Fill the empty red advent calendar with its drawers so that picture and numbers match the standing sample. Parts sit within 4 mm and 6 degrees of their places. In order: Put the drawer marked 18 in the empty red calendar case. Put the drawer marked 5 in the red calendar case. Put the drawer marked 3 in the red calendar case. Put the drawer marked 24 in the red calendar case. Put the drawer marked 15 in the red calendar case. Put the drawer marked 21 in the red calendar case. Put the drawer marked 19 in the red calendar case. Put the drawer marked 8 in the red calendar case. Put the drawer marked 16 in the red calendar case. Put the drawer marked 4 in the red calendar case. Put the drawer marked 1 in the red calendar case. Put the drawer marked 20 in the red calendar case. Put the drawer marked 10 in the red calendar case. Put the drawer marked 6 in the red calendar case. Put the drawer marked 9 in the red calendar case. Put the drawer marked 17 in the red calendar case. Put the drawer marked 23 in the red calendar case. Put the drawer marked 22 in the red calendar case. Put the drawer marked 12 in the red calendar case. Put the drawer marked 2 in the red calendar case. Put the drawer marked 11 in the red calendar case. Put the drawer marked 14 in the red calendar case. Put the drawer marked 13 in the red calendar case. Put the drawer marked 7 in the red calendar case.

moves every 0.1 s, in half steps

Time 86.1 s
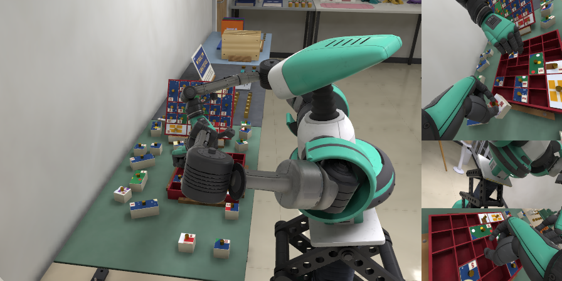C527 R495675575502600501553500416009t515530624i515564625m506543573r490540565l478539559e555615618 L483668531495600500546503411001t515466624i516442625m506456568r490459560l478460555e496603423

R438500549500574502500e518502507 L576500593500552508500
R436500549500574502500e514498505 L578500594502552506500e490502580
R438500549500574502500e512500505 L578498592504552506500
R438500549502574502500 L578496594504554506500
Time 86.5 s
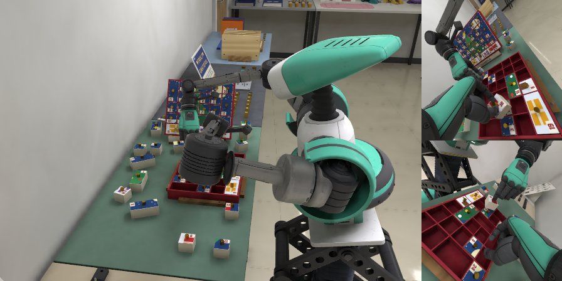C527 R483675585503600500508500400009t515530624i515564625m506543574r490540566l478539559e557615619 L497668549490599503513504401001t515466624i516442625m506456568r490459560l478460555e494604440

R438500547502574502500 L578500594504554506500
R436500547500574502500 L576500593506552506500
R436500547500574502500 L574502589508550504500
R436498547502574502500e500492500 L568504583506548504500e515574579
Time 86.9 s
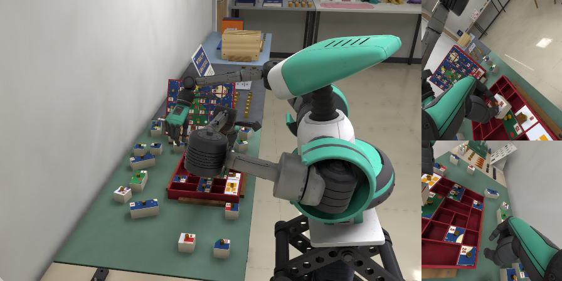C527 R467675597503600499447500415009t515530624i515564625m506543574r490540566l478539559e558616619 L516668572488599511469507405001t515466624i516442625m506456568r490459560l478460555e495611459

R438498547502574502500 L555510567506538502500e515582563
R436498547502574502500 L536520544504526502500
R436502547502574500500 L519524523504514502500
R436500545502574502500e476484491 L508522508
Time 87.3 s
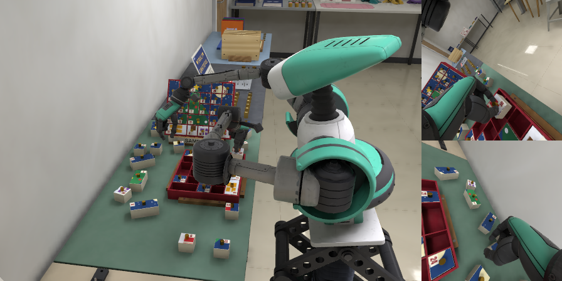C527 R453675608502600498410501456009t515530624i515564625m506543574r490540566l478539559e556614618 L523672580489598515454508412001t515466624i516442625m506456568r490459560l478460555e498623470

R438504543502570502500e467476484 L500516500t501495498i500504499
R442506539502566502500e463484482
R453508532504554502500e467498484 L500498500500500500500
R469512521504536500500e475500487
